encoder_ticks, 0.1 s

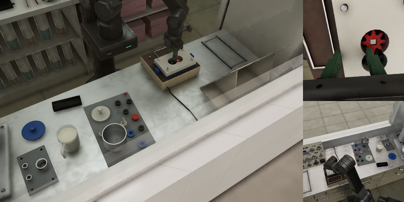R joints -32 33 100 0 48 -58, 453 170 115, 0 0 -100, 100 -1 0, 44. Torso joints 491. Base. Camera 1283 -503 1099, -50 34 -80, 52 85 3
1683,2422,3182,2048,2590,1392,44,491,0,0,2048

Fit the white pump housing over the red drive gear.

1683,2426,3186,2045,2580,1397,34,491,0,0,2048
